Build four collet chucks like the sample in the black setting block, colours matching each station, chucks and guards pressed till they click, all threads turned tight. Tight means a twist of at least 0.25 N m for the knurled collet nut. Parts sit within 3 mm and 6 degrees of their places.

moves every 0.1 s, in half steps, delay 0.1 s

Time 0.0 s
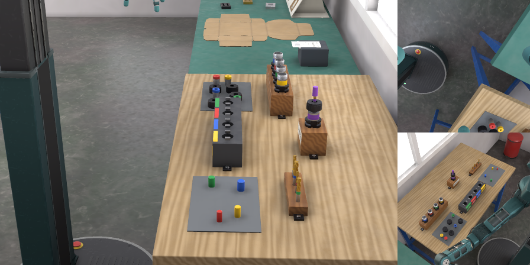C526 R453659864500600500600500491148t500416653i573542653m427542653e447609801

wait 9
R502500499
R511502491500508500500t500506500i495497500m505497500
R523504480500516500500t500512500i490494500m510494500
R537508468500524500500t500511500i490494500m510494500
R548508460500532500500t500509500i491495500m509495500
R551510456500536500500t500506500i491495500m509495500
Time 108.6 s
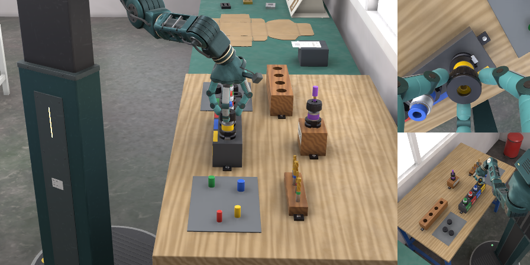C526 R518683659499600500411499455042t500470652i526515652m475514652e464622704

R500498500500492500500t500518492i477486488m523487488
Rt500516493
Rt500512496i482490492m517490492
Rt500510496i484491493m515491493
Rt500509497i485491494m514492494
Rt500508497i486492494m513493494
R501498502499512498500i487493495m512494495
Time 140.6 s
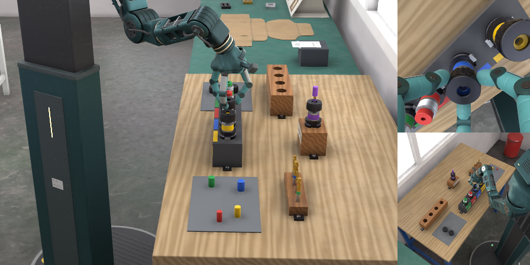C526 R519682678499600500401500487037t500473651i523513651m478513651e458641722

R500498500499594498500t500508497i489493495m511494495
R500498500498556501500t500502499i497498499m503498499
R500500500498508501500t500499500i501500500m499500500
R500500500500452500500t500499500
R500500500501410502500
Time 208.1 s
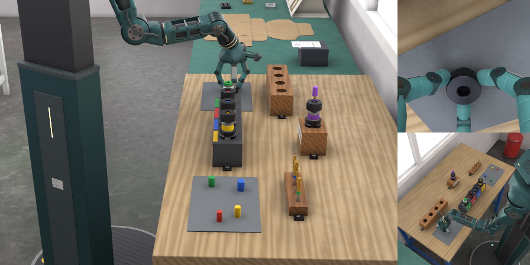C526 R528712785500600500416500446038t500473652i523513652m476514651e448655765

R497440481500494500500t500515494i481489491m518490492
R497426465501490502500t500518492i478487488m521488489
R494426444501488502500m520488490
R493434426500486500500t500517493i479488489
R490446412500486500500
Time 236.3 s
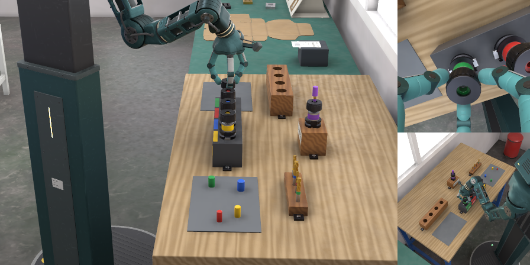C526 R521683718500600499423500436042t500471652i525515652m475514652e454650740

R500500500503458501500t500510497i486492495m513492495
R500500500500486500500t500518493i477486488m523487488
R500498500500498500500t500519492i475485486m525485486
Rt500516493i478488489m521488489
Rt500513495i481489491m518489491
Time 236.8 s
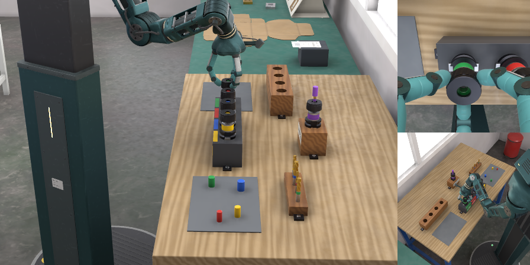C526 R522683718500600500446500416037t500474651i523513651m477513651e459647737

Rt500511496i484491493m516491493
R500498500500524500500t500509497i486492494m514492494
R500498500500566500500i487492494m513492495
R498500501500596500500t500508497i488493495m512493495
R498500501497606499500
R498500501497608499500t500507498i489494496m511494496
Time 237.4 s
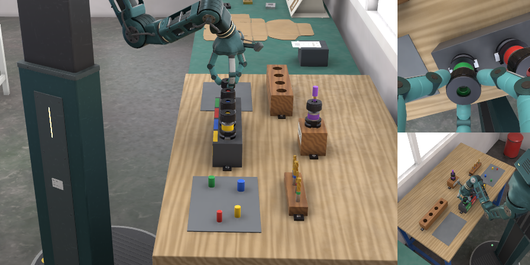C526 R522683718500600501416500446038t500473651i523513652m477514652e455650740

R498498501500606500500
R500498500499584498500t500504499i495497498m505497498
R500500500499542498500t500501500i499500500m500500499
R500500500500490500500t500499500i501500500m499500500
R498500501499436503500t500498500i501501500m499501500
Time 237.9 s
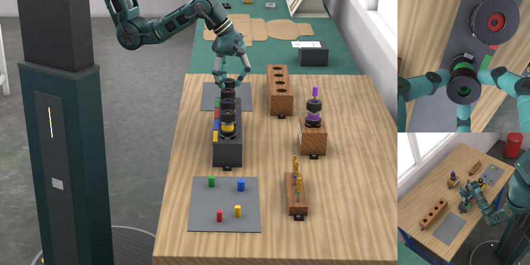C526 R522683718501600500402500521039t500472652i524514652m476514652e450653747

R498500501498404501500
R500500500500394500500
R502500499503392501500t500501499
R500500500503392501500
R500500500502416499500t500502500i496498499m503498500
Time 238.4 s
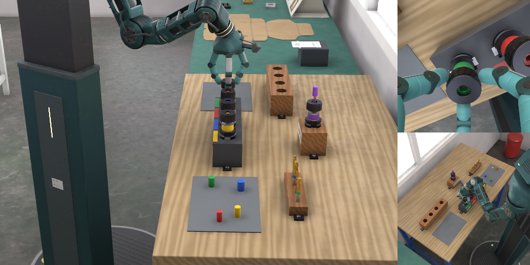C526 R521683719500600500417500444042t500470652i526515652m475515652e455650740

R502500499500458500500t500510497i486492495m513493495
R499500498500512500500t500518493i476486488m523487488
R500498500500564500500t500519492i475486486m525486486
R500498500500598500500t500515494i479488490m520488490
R498498501500606500500t500513495i482490492m517490492
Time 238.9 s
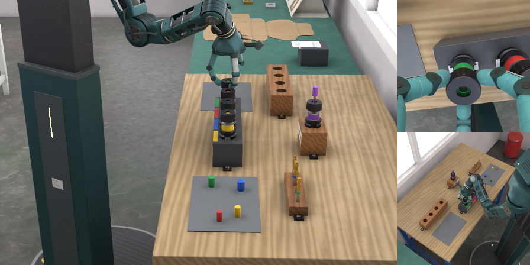C526 R522683718500600500428500430037t500473651i523513652m477513651e456649739

R498498501499606498500t500511496i485491493m515491493
R498498501499608498500t500509497i486492494m513492495
R500498500499584498500t500505498i493496497m507496497
R500498500498542501500t500501500i499500500m501500500
R500498500498490501500t500499500i501500500m499500500
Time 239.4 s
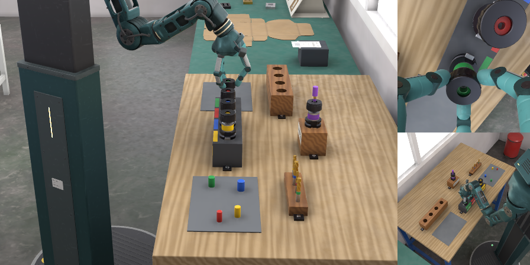C526 R522683718500600501401500516038t500473651i524514652m477514652e450653747

R500500500500436500500t500499500i501501500m499501500
R497500499500404500500
R499500498500394500500
R500500500501392502500
R500500500501392502500t500501499
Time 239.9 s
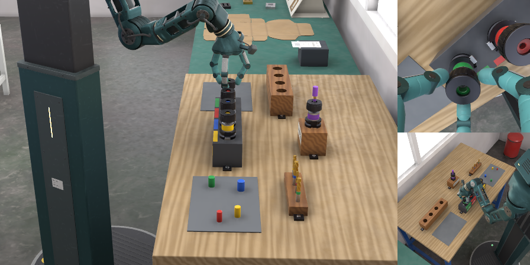C526 R521683718500600499408500462042t500471652i525515652m475515652e453651742

R500500500502416499500t500502499i496498499m503498499
R500500500502458499500t500510497i487492495m513493495
R500498500501512502500t500517494i477487489m522487489
R500498500501564502500t500520492i474485486m526485486
R500498500500596500500t500517493i477487488m522487489
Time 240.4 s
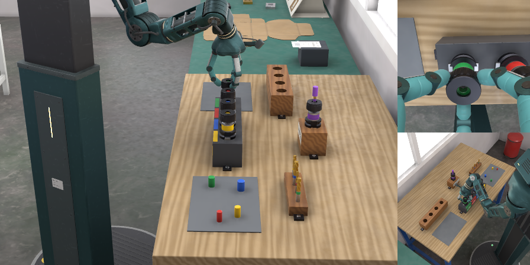C526 R521683718500600500440500420037t500473651i523514652m477513651e458648737

R500498500499608498500t500515494i481489490m519489491
R500498500497608499500t500512495i483490492m516491492
R500498500497606499500t500511496i485491493m514492494
R500498500499584498500t500506498i492496497m507496497
R500498500499544498500t500501500i499500500m501500500
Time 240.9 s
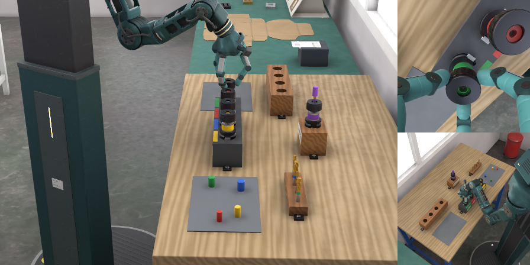C526 R521683718499600500400499503037t500473651i523513652m477513651e450653746

R500498500500490500500t500499500i501500500m499500500
R500500500500434500500t500499500i501500500
R500500500501402502500
R499500498500394500500
R499500498500392500500
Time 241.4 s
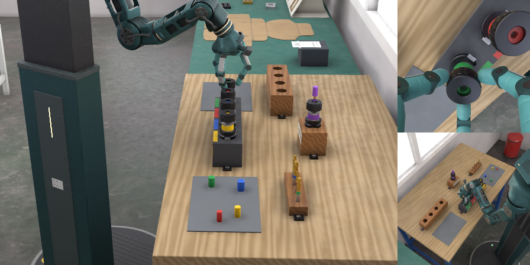C526 R521683719500600500402500481041t500471652i525515652m476514652e451652744

R500500500501392502500t500500499
R500500500503416501500t500502500i496498499m503498499
R500500500503456501500t500510497i487493495m512493495
R498500501501510502500t500517494i478488489m522487489
R498500501500564500500t500519492i476486487m524486487
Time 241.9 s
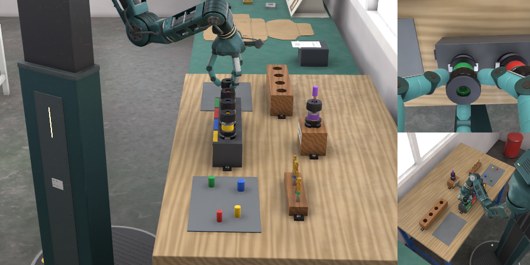C526 R522683718500600500445500417039t500472652i524514652m476514652e459647737

R498500501500596500500t500516494i480488490m520488490
R500500500500606500500t500513495i483490492m517490492
R500500500499606498500t500512495i485491493m515491493
R500498500499608498500t500510496i487492494m513492494
R500498500499584498500t500505498i493496497m507496497
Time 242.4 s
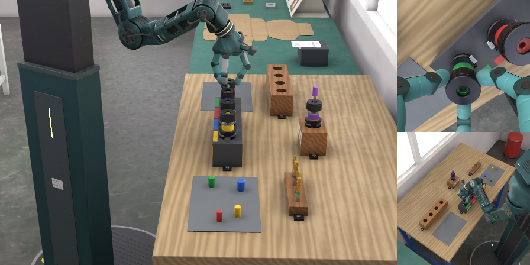C526 R521683718500600500401500483037t500473651i523513651m477513651e451652744

R501500502499542498500t500501500i499500500m501500500
R500500500498512501500t500499500i501500500m499500500
R500500500t500499500i501500500m499501500
R500500500500500500500t500498500i501501500m499501500
Rt500498500i502501500m498501500
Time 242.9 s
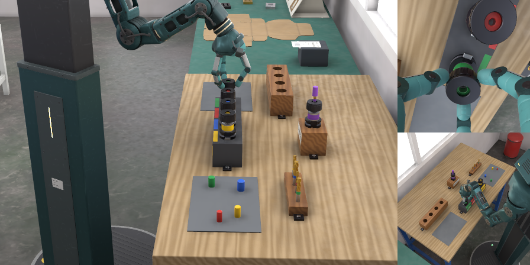C526 R521683718500600500403500522041t500471652i524514652m475514652e450653747

Rt500497500i502501500m498501500
Rt500499500i502501500m498501500
Rt500498500i503502500m498501500
Rm498501500
R498502501m498501500
Rt500499500
hold
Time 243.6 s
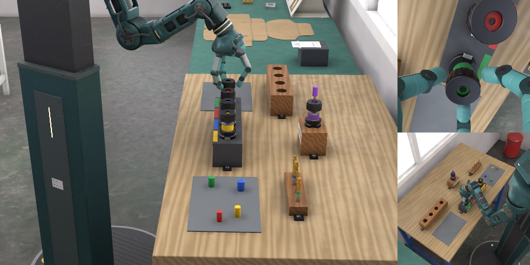C526 R521684718500600500403500522050t500467652i529517652m471517652e450653747

hold
R500484500
R500466500500498500500t500501501i499499501m502499501
R500448500500494500500t500502499i496498499m504498499
R500438500501490502500t500511497i486492495m514492495
R500432500501484502500t500503499i497498499m504498499
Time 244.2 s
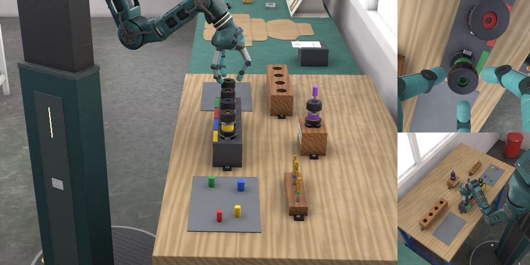C526 R521677718501600500402501520048t500467652i528516652m472516652e452652746

R500434500500480500500t500507498i491495497m509495497
R500448500500482500500t500495502i507504503m493504503
R500464500501488502500
R500480500501494502500
hold
